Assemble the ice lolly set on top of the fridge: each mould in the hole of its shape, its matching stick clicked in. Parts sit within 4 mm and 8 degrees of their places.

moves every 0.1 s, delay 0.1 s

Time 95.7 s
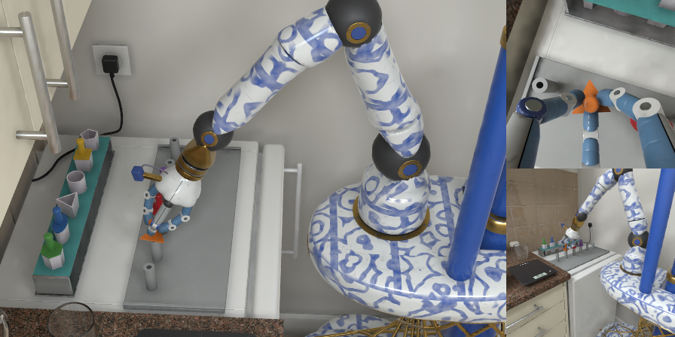C542 R444783514451586488521525594015t500485647i514508647m487508647e534674529

Rt500504498i495497497m505497497
Rt500507495i490494493m510494493
R500499500t500509494i488493491m512493492
R500490500t500507496i491494494m509495495
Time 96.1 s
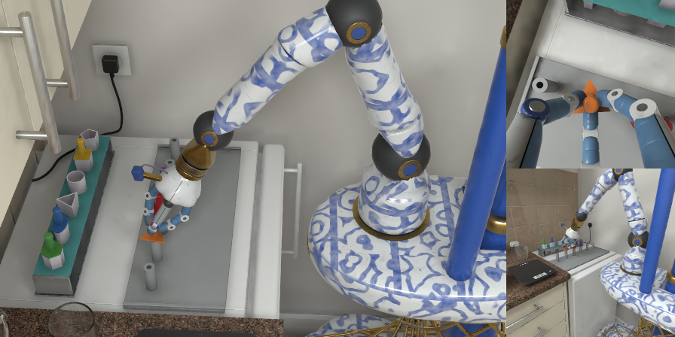C542 R444783515451586488521525594011t500486647i512507647m488507646e534674529

R500479500i491495495
R499464500i490494495m510495495
R496455502500502499500t500508496i489494494
R483458509500505499500t500509496i488493493m512493494
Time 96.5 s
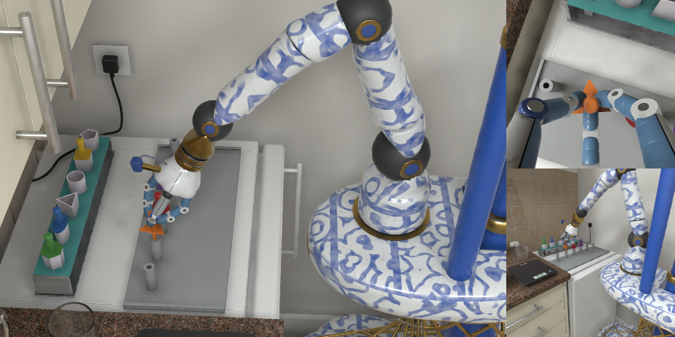C542 R444777514451586488521525594011t500487646i512507646m489507646e540672528

R469468516500509498500t500510495i487492492m513493493
R459482522500510497500m512493493
R455490524500510498500t500508497i488493494m511494494
R453496525500510498500t500507497i490494495m509495495
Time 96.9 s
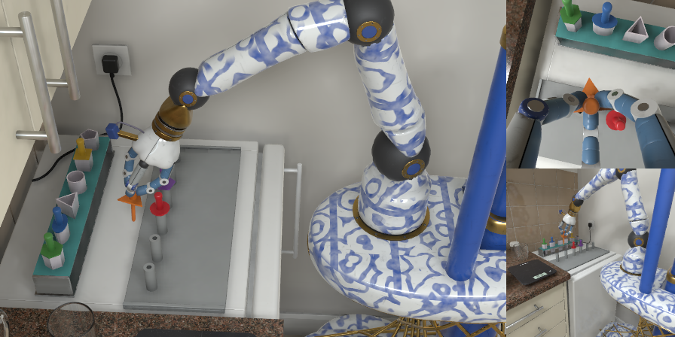C542 R435761519452587492530525592010t500487646i512507646m489507646e537673527

R453498525501510498500t500508496i488493494m511494494e458521499
R453500525501510498500t500510495i487492492m512493493
R455500524500510499500
R466500517500509500500
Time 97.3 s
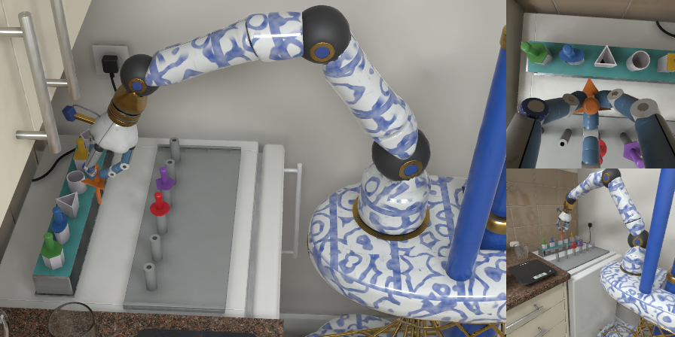C542 R416760530456590499544523587010t500487646i512507646m489507646e519682526

R480500511500506500500
R491499504500503500500
Rt500506497i491494495m508495495
R500500500
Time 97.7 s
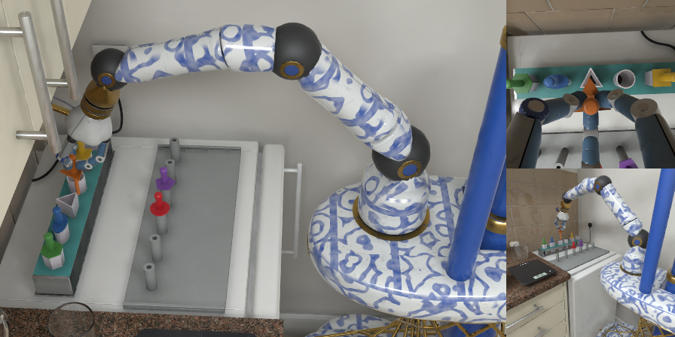C542 R403760536458591504554522582010t500487646i512507646m489506646e510689526

R501500500501500501500
Rm508496496
hold
R498500501
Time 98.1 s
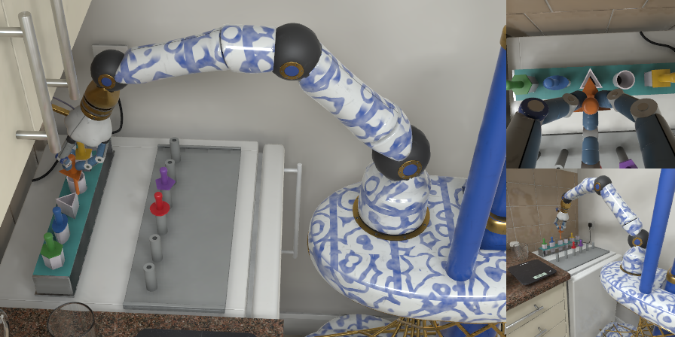C542 R403760536457590504554522582010t500487646i512507646m489506646e510689526

R491503502499501499500
R485509502
R485518501500501499500
R489526501500501499500
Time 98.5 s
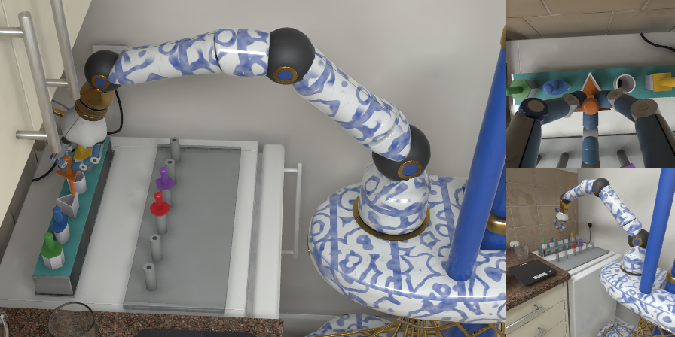C542 R401761537458591504554522581010t500487646i512507646m489506646e506692526

R495531501
R498532501
R501524500
R501515499
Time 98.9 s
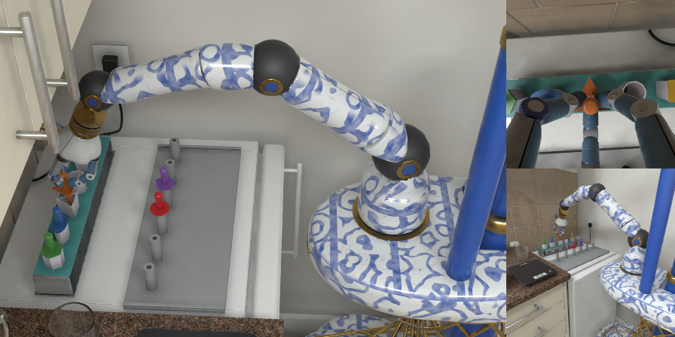C542 R397772537459591504556521580010t500487646i512507646m489506646e501697526

R500510500
R500508500
R500508500
R501508500
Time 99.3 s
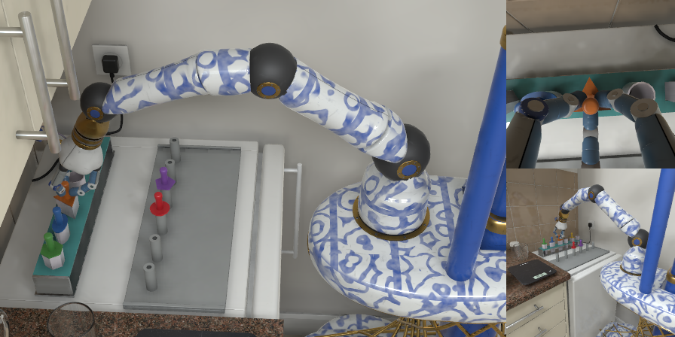C542 R397779537459591504555521581010t500487646i512507646m489506646e500698526

Rt500507497m509496495
Rt500509496i489494494m510495495
Rt500510495i488493493m511495494
Ri487493493m511494494
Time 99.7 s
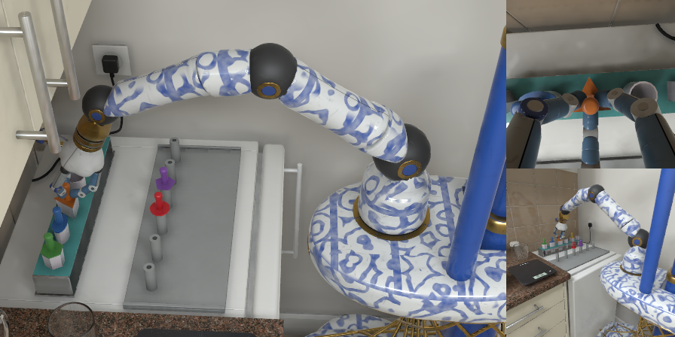C542 R397780537458591504555521581010t500487646i512506646m490506645e500698526

Rt500508496i490495495m508496495
R499502500t500503499i497498499m503499499
R499499500t500499500i501500500m499500500
R500498500t500499500i501501500m499501500
R500498500t500498500i501501500m498501500
R500497500t500498500i502501500m498501500
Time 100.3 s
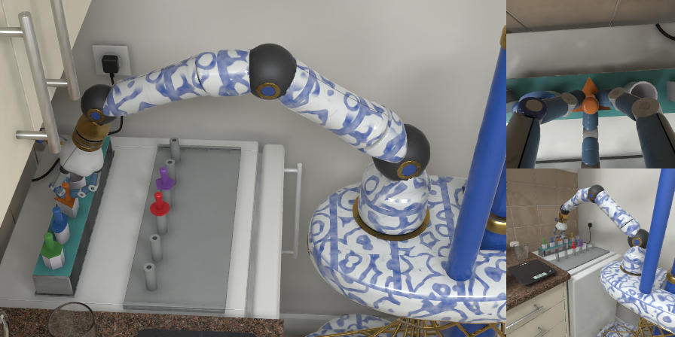C542 R397780537459591504555521581013t500485646i514507646m488507646e500698525

R500494500t500495500i504502500m495503500
R500485500i504502500
R503475500i503502500m496502500
R515470499500500501500m498502501
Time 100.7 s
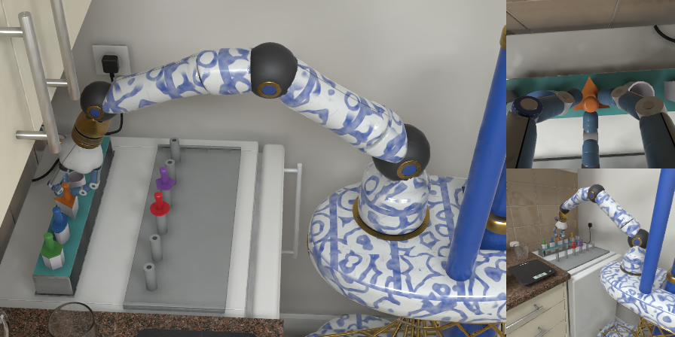C542 R397778537459591504555521581020t500481646i516509646m485508646e501698525

R529471498500499502500m498501501
R543481497500499502500t500499500
R551492496500499502500
R555499496501499502500
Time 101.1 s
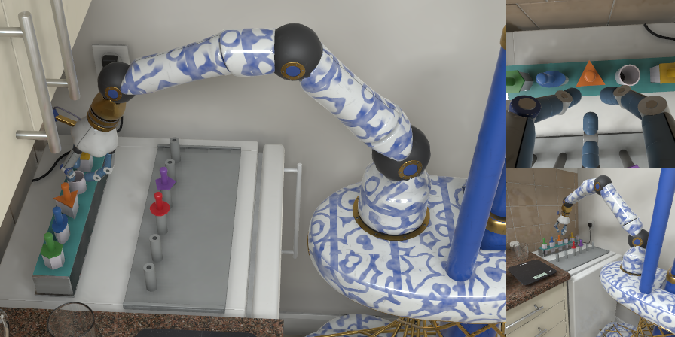C542 R405767536457590504554522581025t500479646i518510646m482510646e513686525

R556502496501499502500
R556504495500499502500
R554507496500499502500
R545511497501499502500
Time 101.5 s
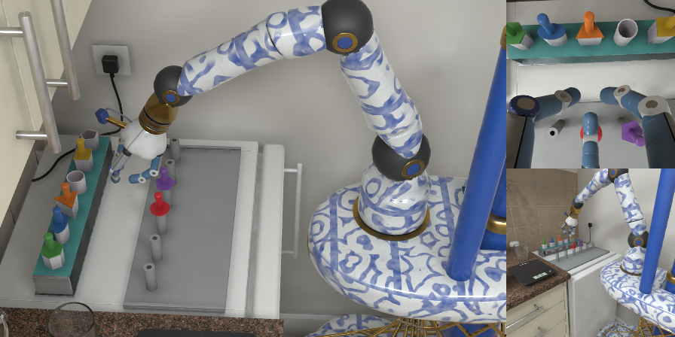C542 R428766535453588504552524582026t500479646i518510646m482510647e533674526

R532513497501499501500
R517509498
hold
hold
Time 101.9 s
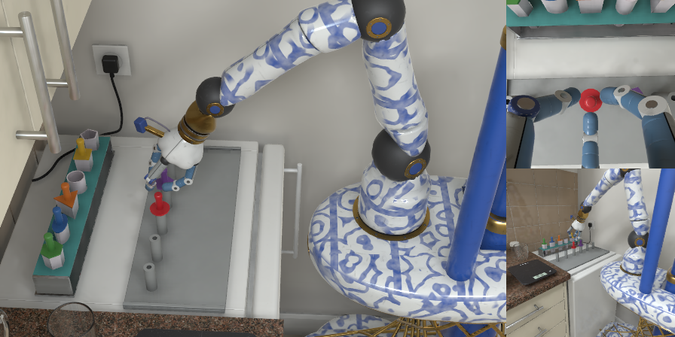C542 R445771533449586504550526583026t500479646i518510646m482510647e544671529

hold
R500508500
R500515500
R499522500
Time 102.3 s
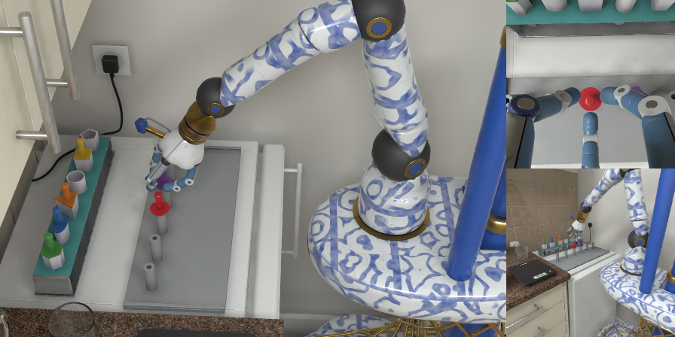C542 R445772533450587504550525583026t500479646i518510646m482510647e543671528

R500524500
R500521500
R501515500
hold
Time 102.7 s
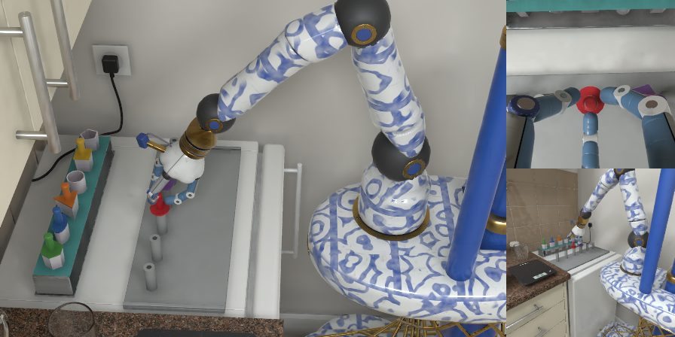C542 R445781533450587504550525583026t500479646i518510646m482510647e537673527

R500502500
hold
hold
Rt500502500i498499500m502499500
Rt500504500i496498500m504498500
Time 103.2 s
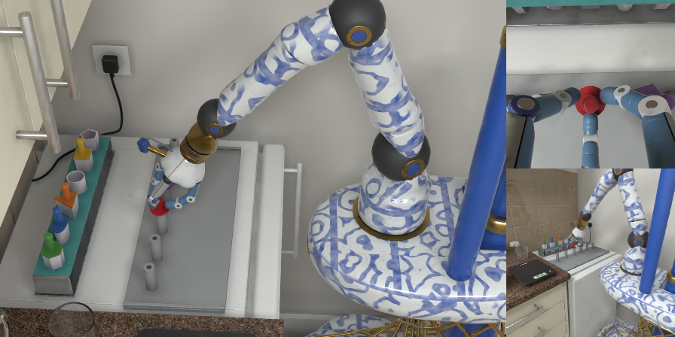C542 R445783533450587504550525583026t500479646i518510646m482510647e536673527

Rm504498500
Rt500504500i496498500m504498500
Rt500504500i496498500m504497500
Rt500504500i496498500m504497500
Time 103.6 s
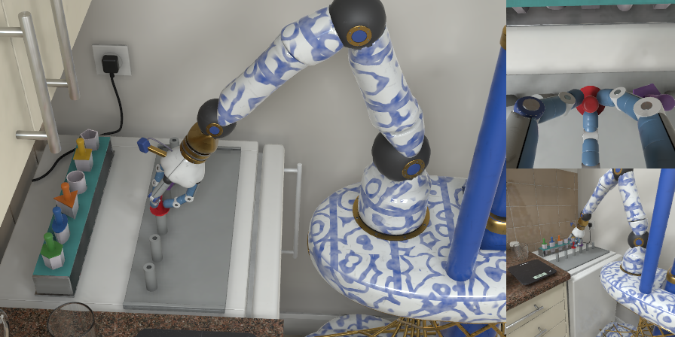C542 R445783533450587504550525583018t500483646i515508646m486508647e536673527

Rt500504500i496498500m505497500
Rt500503498i495498497m505497497
Rt500507496i490495494m510495494
Rt500510494i486492491m514493491
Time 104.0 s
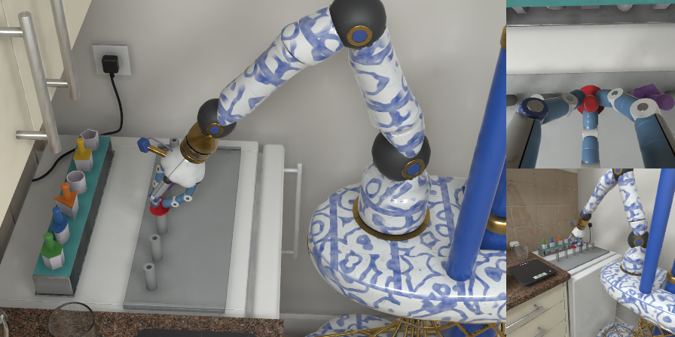C542 R445783533450587504550525583013t500485647i513507647m488507648e536673527

R500498500i488493492m513493492
R500490500i488493493
R499479500t500509496
R499464501
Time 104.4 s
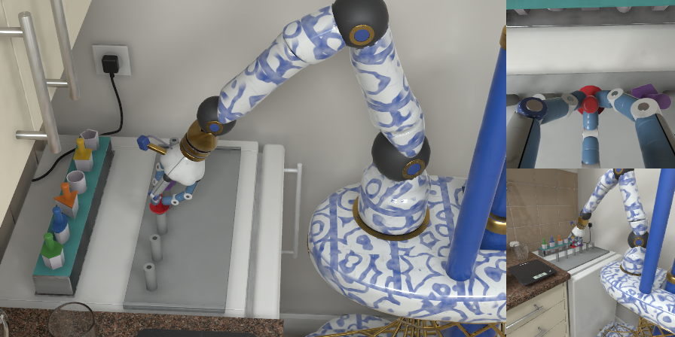C542 R445780533450587504550525583011t500486646i512506646m489507646e537673527

R496455502
R484458508500500499500
R469468516500500498500
R458481521500500497500t500507496i490494494m509494494
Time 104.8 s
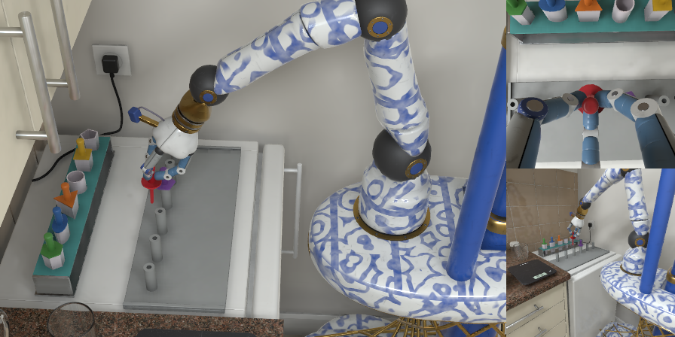C542 R442765535451587504550525583010t500486646i512507646m490506646e544671529

R455490523t500505498i492495496m507495496
R453496524500500498500t500506497i491494495m508495495
R453499525499500498500t500508496i489493494m510494494
R452500524t500509495i488493493m511494493
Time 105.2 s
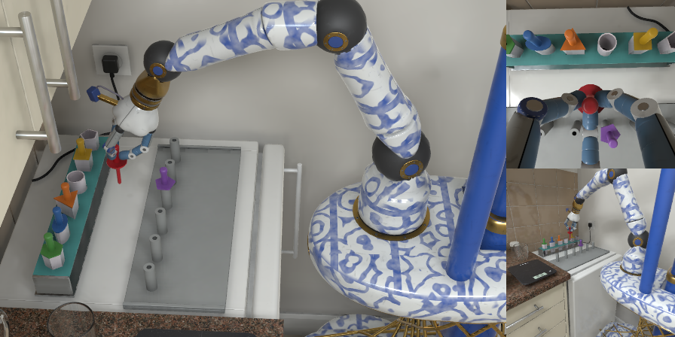C542 R422760545455589504551522583011t500486646i512506646m489506646e528676528

R455500523500500499500
R467500518500500499500t500509496
R479500511
R491499505500500501500
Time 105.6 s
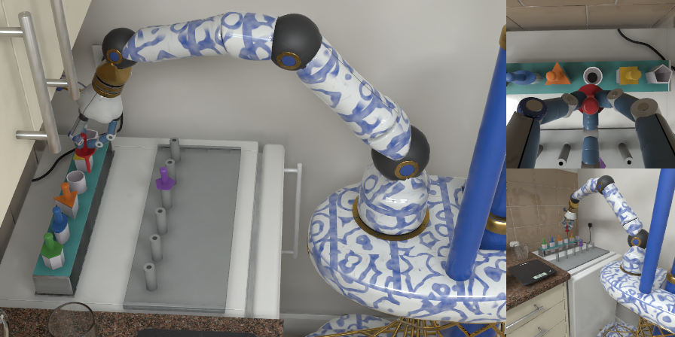C542 R406760553458591503552521583010t500486645i512506646m490506645e511687532

Rt500507496i490494494m509495495
Rt500505498i492495496m506496497
hold
R499500500
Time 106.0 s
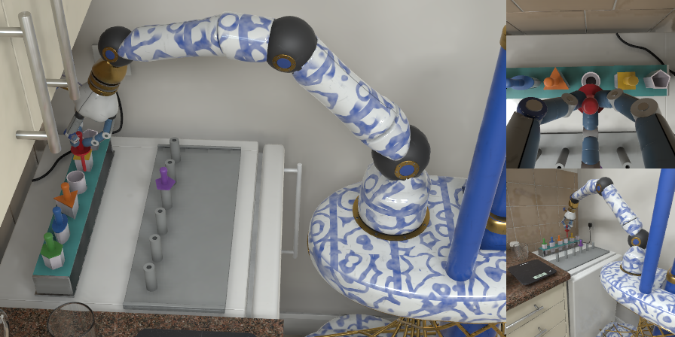C542 R404760554457590503552522583010t500486646i512506646m489506646e509689532

R492503501500501499500t500506497m507496496
R484509501500502499500
R484519501
R489527501500501500500
